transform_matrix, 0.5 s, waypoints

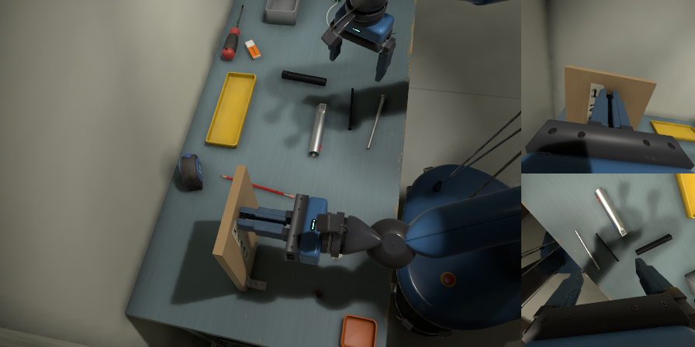R 458 -34 161, 2 1 -100, 94 -34 1, 94. L 566 358 206, 100 6 -1, 6 -100 0, 9. Base. Camera 403 570 836, 23 -41 -88, -95 -28 -12
right matrix: 0.339 0.941 0.016 0.458 0.941 -0.339 0.008 -0.034 0.013 0.012 -1.000 0.161; gripper: 0.094
left matrix: 0.006 0.063 0.998 0.566 0.002 -0.998 0.063 0.358 1.000 0.001 -0.006 0.206; gripper: 0.009
base: 0.000 0.000 0.000

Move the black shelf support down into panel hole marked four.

right matrix: 0.339 0.941 0.016 0.458 0.941 -0.339 0.006 -0.034 0.011 0.013 -1.000 0.161
left matrix: -0.003 0.065 0.998 0.544 -0.004 -0.998 0.065 0.357 1.000 -0.004 0.003 0.196; gripper: 0.000
base: 0.000 -0.001 0.000
